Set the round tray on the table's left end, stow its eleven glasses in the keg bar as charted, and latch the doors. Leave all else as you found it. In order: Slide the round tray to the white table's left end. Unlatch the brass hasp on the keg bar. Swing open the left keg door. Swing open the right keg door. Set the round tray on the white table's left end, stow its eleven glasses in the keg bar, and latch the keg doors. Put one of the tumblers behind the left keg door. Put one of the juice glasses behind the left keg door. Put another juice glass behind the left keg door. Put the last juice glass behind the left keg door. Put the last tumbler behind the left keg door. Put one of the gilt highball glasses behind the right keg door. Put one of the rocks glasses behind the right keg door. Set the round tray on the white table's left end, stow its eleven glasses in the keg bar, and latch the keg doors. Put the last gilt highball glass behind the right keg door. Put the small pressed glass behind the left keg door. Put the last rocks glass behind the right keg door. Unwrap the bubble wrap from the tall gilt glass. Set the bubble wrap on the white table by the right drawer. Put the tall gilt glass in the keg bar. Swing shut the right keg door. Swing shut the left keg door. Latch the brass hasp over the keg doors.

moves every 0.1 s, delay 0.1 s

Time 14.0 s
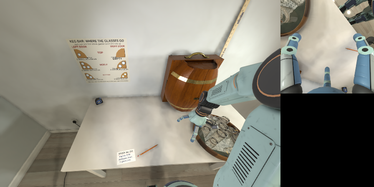C543 R587648323495600491404493473142t500418647i571541647m429541647e567519280 E497543

R540523478500495500500
R525514486
R508504496
R500500500
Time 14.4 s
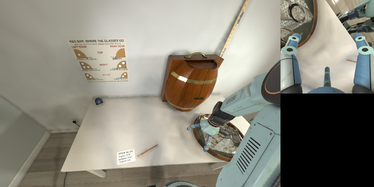C542 R600656316494599491406492468142t500418647i571541647m429541647e574522282 E497543

hold
hold
hold
R500517503500502500500
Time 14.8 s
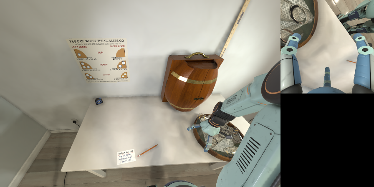C543 R600656316495599491406492468142t500418647i571541647m429541647e574522282 E497543

R500534506500505499500
R501540507500506499500
R501537505501505499500
R500533502
